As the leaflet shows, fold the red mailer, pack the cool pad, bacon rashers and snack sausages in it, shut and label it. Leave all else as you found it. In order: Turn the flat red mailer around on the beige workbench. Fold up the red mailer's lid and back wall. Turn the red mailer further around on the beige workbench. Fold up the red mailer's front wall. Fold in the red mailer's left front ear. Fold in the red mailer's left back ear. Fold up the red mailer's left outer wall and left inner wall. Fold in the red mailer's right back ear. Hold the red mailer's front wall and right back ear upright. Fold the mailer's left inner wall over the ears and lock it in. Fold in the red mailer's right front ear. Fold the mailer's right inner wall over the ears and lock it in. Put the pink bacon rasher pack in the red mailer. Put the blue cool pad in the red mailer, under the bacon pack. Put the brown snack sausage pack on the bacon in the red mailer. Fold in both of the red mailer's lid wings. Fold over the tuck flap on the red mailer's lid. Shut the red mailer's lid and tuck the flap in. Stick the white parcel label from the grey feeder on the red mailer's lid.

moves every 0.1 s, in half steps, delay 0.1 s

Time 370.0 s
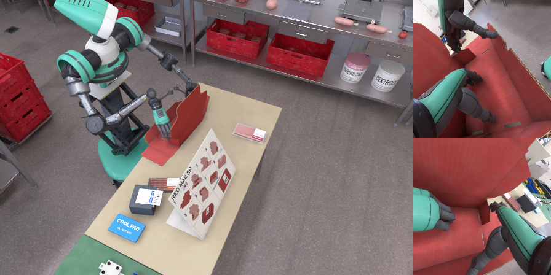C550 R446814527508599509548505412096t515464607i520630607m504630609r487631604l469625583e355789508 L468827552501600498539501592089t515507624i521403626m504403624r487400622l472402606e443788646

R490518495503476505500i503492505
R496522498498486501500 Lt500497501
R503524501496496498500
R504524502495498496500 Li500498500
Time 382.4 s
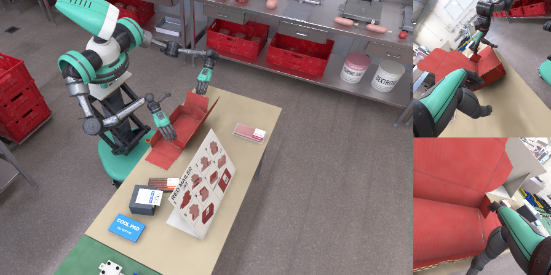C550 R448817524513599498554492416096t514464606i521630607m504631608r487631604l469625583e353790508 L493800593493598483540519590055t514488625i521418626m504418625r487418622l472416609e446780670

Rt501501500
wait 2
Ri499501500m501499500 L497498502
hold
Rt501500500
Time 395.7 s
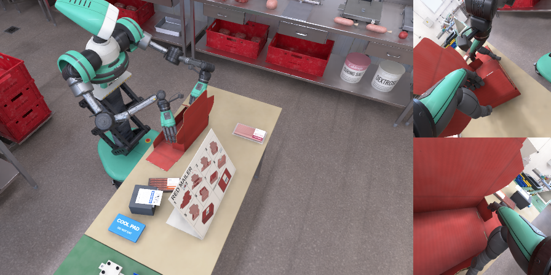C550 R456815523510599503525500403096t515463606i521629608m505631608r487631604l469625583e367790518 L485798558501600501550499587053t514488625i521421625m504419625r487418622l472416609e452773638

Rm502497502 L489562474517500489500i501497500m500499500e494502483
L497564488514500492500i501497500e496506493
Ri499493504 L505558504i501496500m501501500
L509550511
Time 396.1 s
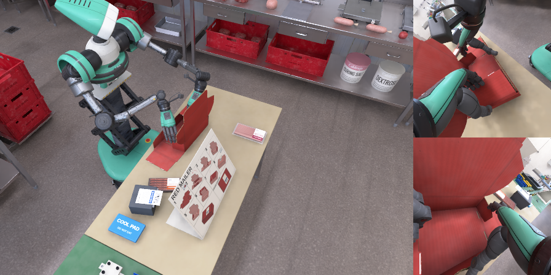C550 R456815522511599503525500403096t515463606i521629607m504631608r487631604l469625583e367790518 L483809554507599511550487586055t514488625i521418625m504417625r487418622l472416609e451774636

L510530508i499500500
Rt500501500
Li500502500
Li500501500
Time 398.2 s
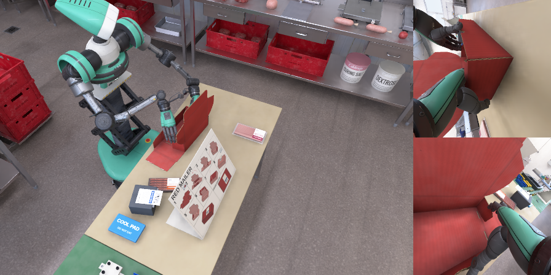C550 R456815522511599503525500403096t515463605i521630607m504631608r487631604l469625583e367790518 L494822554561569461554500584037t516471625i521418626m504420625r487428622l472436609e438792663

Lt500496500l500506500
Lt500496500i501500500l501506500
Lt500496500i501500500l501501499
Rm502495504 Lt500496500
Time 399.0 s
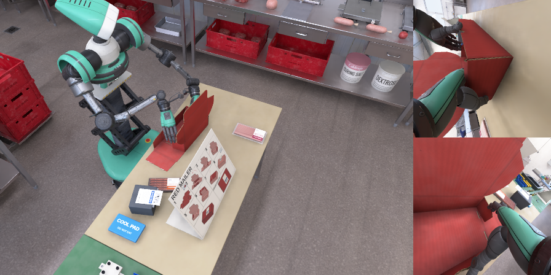C550 R456815522511599502525500403096t515463605i521629607m504630608r487631604l469625583e367790518 L494822554561570461553500584031t515463625i521414626m504420625r487428622l472439609e438792663

L503498498t502477490i500514499m500507499
Ri499494504 Lt505465480i499523497m500511498
Rm502496502 L501500497500500500500t505464478i499522496m500511497
Lt505465479i500517496m500509498r501505499l501503500
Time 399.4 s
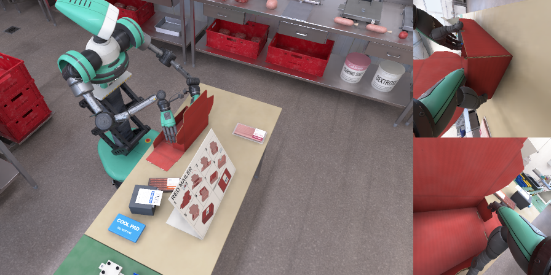C550 R456815523510599503525500403096t514463605i521629607m504630609r487631604l469625583e367790518 L495822555561570462553500585011t516454622i521428624m504428624r487423621l472421609e438792663

Lt504466480m500506499l501503500
hold
Ri500495504m503496502 Lt504467480m500505499r500504500l500502500
Lt504467479i499510497m500506498l500502500
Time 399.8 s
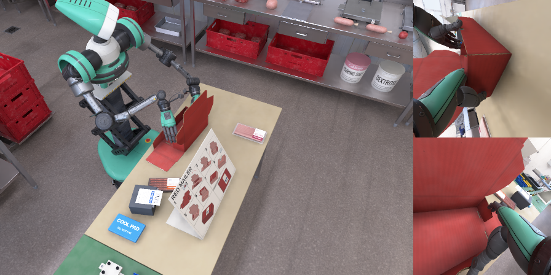C550 R456815523510599502525500403096t514463605i521629607m504630608r487631604l469625583e367790518 L496822555562570464552499586004t516451622i521432624m504432623r488428620l473424609e438792663

Rm503497502 L494496490r500503500l500502500
Rt502500500 L494492490r500503500l500502500
Rm502497503 L494490490r500503500l500502500
L493492493t504467479i500510498r500503500l500502500
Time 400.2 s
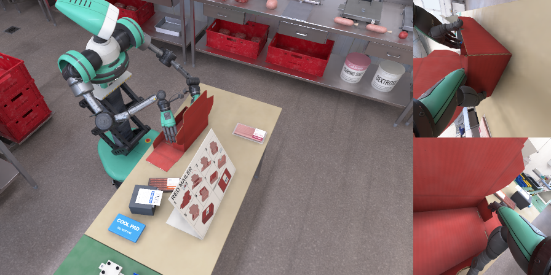C550 R456815523510599503525500403096t514463605i521630607m504630608r487631604l469625583e367790518 L496821555562570464552499586004t516451622i521433624m504432623r488431621l473426609e438792663

Lm500507498r500502500l500502500
Lr500501500l500502500
Lr500499500
Ri500493505
Lt503468479r500501500l500499500
L495516492t502474485i500506498m501505498r500502500
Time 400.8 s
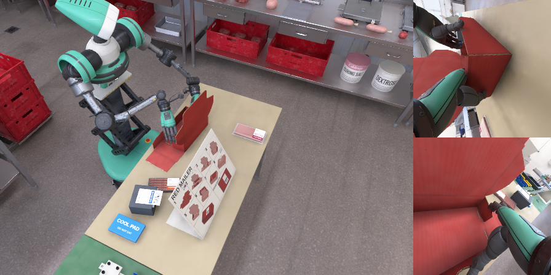C550 R456815522510599503525500403096t514463605i521630607m504631608r487631604l469625583e367790517 L495821555561570464552499585004t516451622i521433624m504432624r488430621l473429609e438792663

Rt503500500 L495544492t501479489i500503499m501504498
L494552494t500483492i500501500m500503499r500499500
L493552497t502482491i500502499m500500501
Rt500500501 L496548498t503483492i500501500
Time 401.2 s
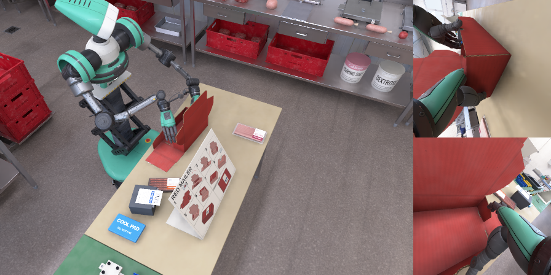C550 R456816523511599503525500403096t517463605i523631607m505630609r487631604l469625583e367790518 L495822555561570463551501586005t513452623i521432624m504432623r488431621l473428609e438792662

Rt499501501i497492505m500497502 L498542497t504484493i499500500
Rt498501501 L498540497t505485493i500499500r500501500
Ri497491505 Lt505486494m500500499
Ri497491505m500497502
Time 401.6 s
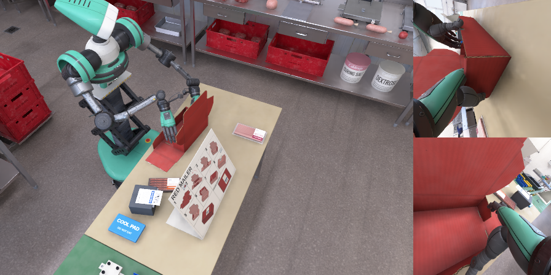C550 R456816523511599503525500403096t516463606i523631607m505630609r487631604l469625583e367790518 L495823555560572464551501586006t512453623i521432624m504431624r488431621l473428609e438792662

Ri496491505m500497501 Lt505486494
L498538497i500499500r500499500
Rt499501501i496490506 Lt505487494
L498542497
Rm501498501 Lt505487495m500500501
L499544498r500501500
Ri496489506
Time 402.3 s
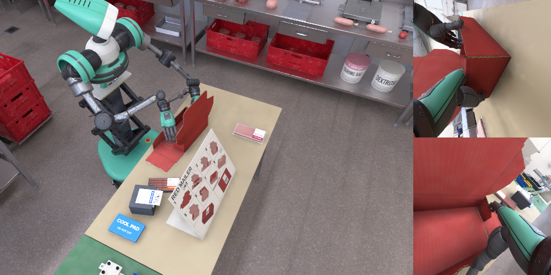C550 R456816523511599503526500403096t514464606i522631606m504630608r487631604l469625583e367790518 L495823555559572464551501586008t512454623i521430624m504431625r488431621l473428609e438792662

L499546498
Rt501500500 Lr500499500
R507506496501500502500i496489507m501499501 L507506496501500502500
hold
R505506497m501500501 L506506494t505486495i500502500m500502499r500502500l500501500
Rm501501500 Lt503488496m500503499
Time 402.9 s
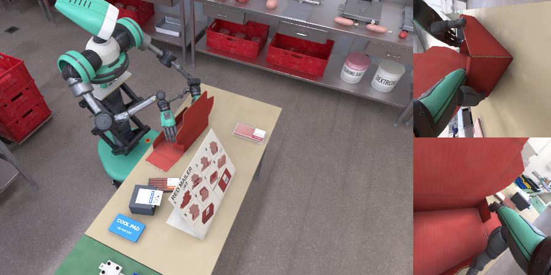C550 R457815522511599501526498403096t515463606i518627609m504629609r487631604l469625583e367790517 L496823554558574466550501587006t513452622i521430624m504430625r488429621l473428609e439792661

hold
Ri500494504m500501499 L497512499497504495500t502487495m500503499r500503499
Rt501501501i500495504 L494524499493506488500m500504499l500501500
Ri501495503 L493534500490506485500m500503499
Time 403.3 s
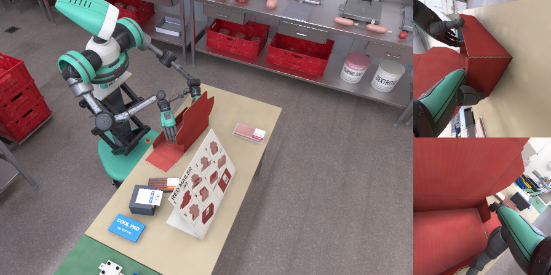C550 R457815522511599501526499403096t515464606i519627609m505630609r487631604l469625583e367790517 L496823554559572465550501586006t513452623i521431624m504431625r488430621l473429609e438792662

Ri501496503 L494536501t503485494
Rt500499500i501496502 Lm500501500r500501500l500501500
hold
Ri501496502
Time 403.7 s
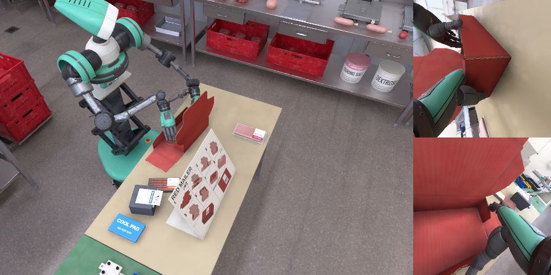C550 R456815522511599502526499403096t515464607i520628609m505630608r487631604l469625583e367790517 L496823554561570463550502586006t514453624i521432624m504431625r488431621l473430609e437793662

Rt499500500i501497502 Lt504479490i500504499m500503499r500502500
Ri501497502 Lt505468483i499510498m500507498r500504499
Rt500501500 L496538500
Ri501497502 L496540500t506467483i500510498m500507498l500502500
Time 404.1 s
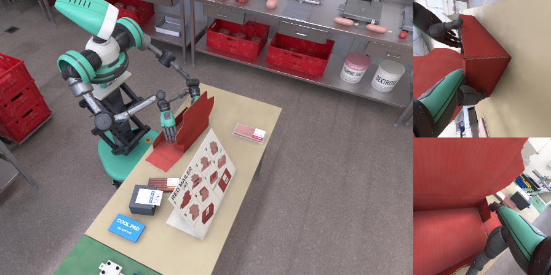C550 R456815522511599502526499403096t515463607i520628608m505630608r487631604l469625583e367790517 L496823554561570463550502587004t514452624i521433624m504432624r487432621l473430609e437793662

Ri501498502 L496540500496508490500i500510497
Lt506467482
Ri501498501 Ll501500500
Ri502498501
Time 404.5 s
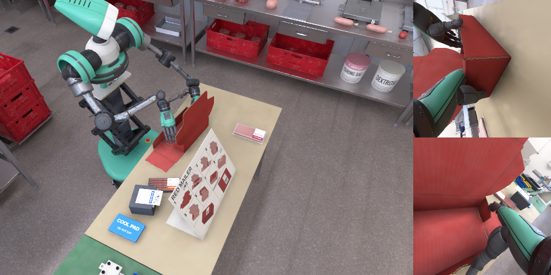C550 R456815522511599502525499403096t515464606i521629607m504630608r487631604l469625583e367790517 L496823554561570463550501587004t514452624i521434624m504433624r487432621l473431609e437793662

hold
Ll500501500
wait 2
Lt505469484i500508498m500506498
L496542500t505472485i500507498m500505498
Ri502499501 Lt505473486i500506498
L496544500t505474487i500505498m500504498
Lt504475488m500504499r500502500
hold
Lt504476489i500504499
L497546502r501503499
hold
Ri500498501
hold
Lt504477489
hold
R505496497
R501462494501496502500 Lr500502500
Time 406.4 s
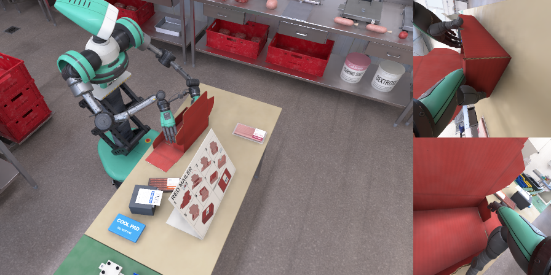C550 R456816522511599502526500403096t515464606i522630607m504631608r487631604l469625583e367790518 L495823554561570463550502587004t513453624i521433624m504432625r488432621l473431609e437793662

R489434490502486503500i499499501 L496542500m500503499
R465438477501468506500i499501500 L496528500l500499500
R439460463502452511500 L494518499r500503499
R424474458501444513500i500501499
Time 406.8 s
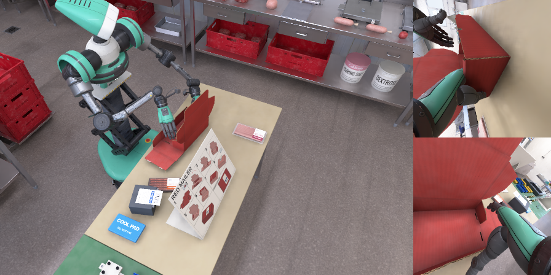C550 R451804520507600504540501408096t515464606i521629608m504631608r487631604l469625583e360788510 L496823555561570463551502586004t513452624i521432624m504432625r488432622l473431609e438793663

R421474460501440513500e405476435 L494518499t504478490l499500500
R422474462500440512500 Lr500503499
R431476465500448512500
R460486478501470506500
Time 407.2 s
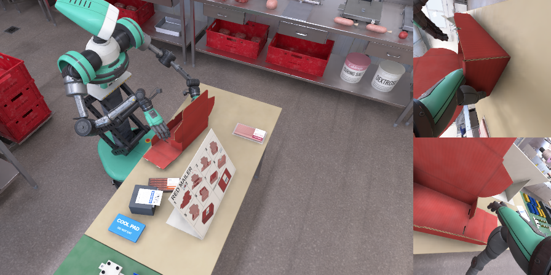C550 R434799511497600505574505433096t515464606i521630607m504631608r487631604l469625583e341783498 L495823554561569462552501585004t514451624i521432624m504431625r488431621l472431609e437793663

R487496491502490503500
Lm501505498
hold
hold
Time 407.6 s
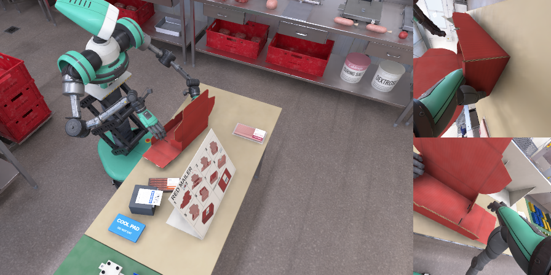C550 R430798510494600505579507439096t515464606i521630607m504631608r487631604l469625583e339782497 L495823554561569462552501585004t514451624i521432624m504431625r487431621l472431609e437793663

hold
R502504499
R504506500
hold
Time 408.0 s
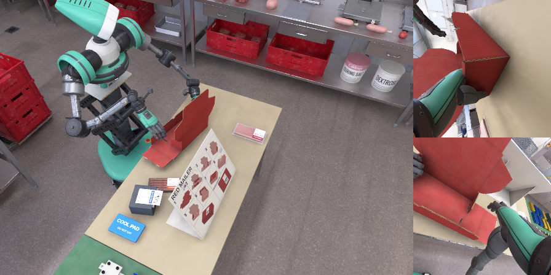C550 R430798510494600505579507439096t515464606i521630607m504631608r487631604l469625583e339782497 L495823554562569462552501585004t514451624i521432624m504431624r487431621l472431609e437793663

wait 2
L497522502
L497536502
L497546502
R502502499
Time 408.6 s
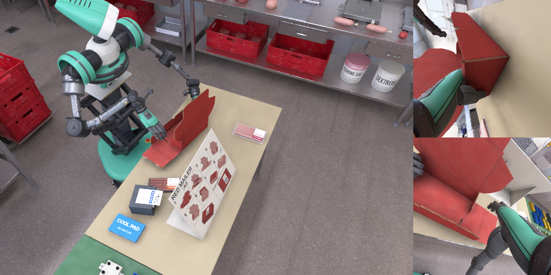C550 R431798510495600505579507439096t515464606i521630607m504631608r487631604l469625583e339782497 L495823554562568461552502585004t514451624i521432624m504432624r487432621l472431609e437793663

hold
hold
L496538498
L496540498
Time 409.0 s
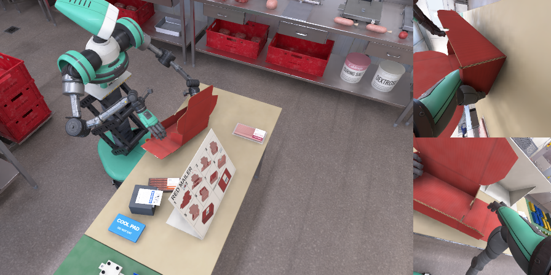C550 R430798510494600505579507439096t515464606i521630607m504631608r487631604l469625583e339782497 L495824555562568461552502585005t512451624i521431624m504432624r488433621l472431609e437793663

hold
hold
R536474497499476498500t500501501i500499501m500499501r500499501l501499501 L495530496
R563450496497452495500t500506506i500493506m500493506r500493506l502495506 L495520496
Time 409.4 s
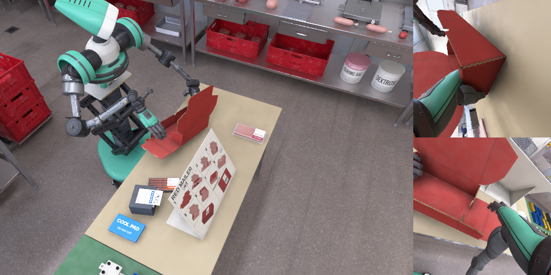C550 R432796510494600504582507443096t515464607i521629607m504630608r487631604l469625583e340781497 L495824555561569461552502585005t512451624i521431624m504432624r488433621l472431609e437793663

R573444499497440492500t500512510i500488510m500488510r500488510l503491510 L498510497
R562460508497440492500t500511509i500489510m500488510r500489509l502492509 L499502498
R552474515499440491500t500509506i500488509m500487509r500488508l501491508
R544486522500438493500t500505503i500487508m500487508r500488508l500489509
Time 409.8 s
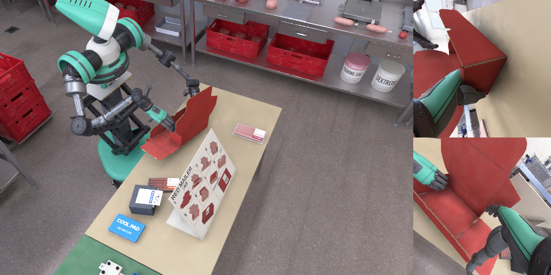C550 R445788511498600501598502482096t515476617i521617618m504617620r487618615l472615594e349777496 L495824554562568461553501585005t513451624i521431624m505431624r488433621l472431609e437793664

R541496524500438493500t500504502i500485508m500487506r500489507l500489508
R539504525500440493500t500504502i500486505m500487503r500489504l500490507
R538512523501440494500t500505503i500494502m500495501l500495503 L498504501
R539518521502440496500t500508504i500497500m500495500r500495500
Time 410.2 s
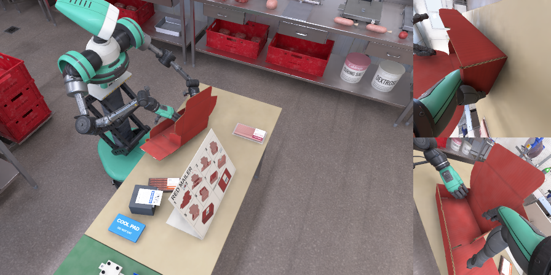C550 R453788516502600501597498526096t515482620i521598627m504602625r487604621l472603603e355776498 L495824554562568461553501585005t513451624i521430624m505431624r488433621l472431609e437793664

R538526516501440497500t500509504i500501499r500496500l500499501
R537532514501440497500t500503501i500503499m499500500
R537536514500440500500t500506501i500503499m500499500l501497502
R535536514500444500500t500501500i500507498l500501499 Lt504479490
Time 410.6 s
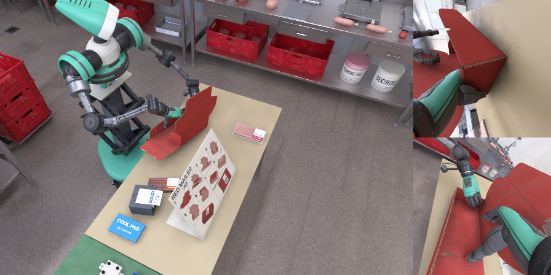C550 R461794519502600502577497564094t515489623i521596627m504601625r487600621l472602604e365775502 L495824554562568461553501585005t513451624i521430624m505431624r488433621l472431609e437793664

R522522510499464498500t500505501i500503498m500499500l500499501
Rt500511502i500504499m500499500l500499501
R500500500500498500500t500519503i500498500m500496500
Rt500500501i500503498m499500500
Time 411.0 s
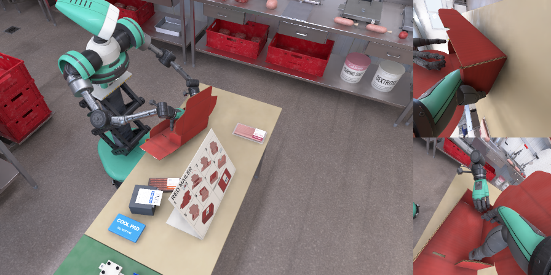C550 R464797521502600502565497576082t515501625i521597627m504598625r487600621l472599605e370773505 L495824554562568461553501585005t513451623i521430624m505431624r488433621l472431609e437793664

Rt500494499i500505498m500501500
hold
Lt503480491
hold
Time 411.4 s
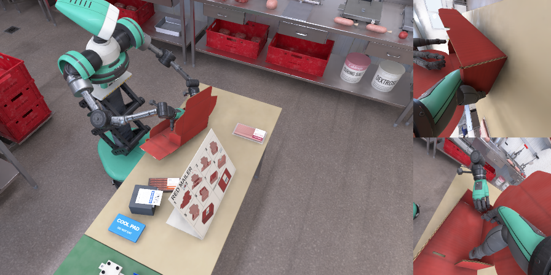C550 R464797521501600502565497576088t515495625i521597627m504599625r487600621l472598605e371773505 L495824554562568461553501585005t513451623i521430624m505431624r488433621l472431609e437793664

hold
hold
L499502498500502500500t501489496i500504500m500503500r500501500
L497502495501502502500t501500500i500501500m500501500r500501500
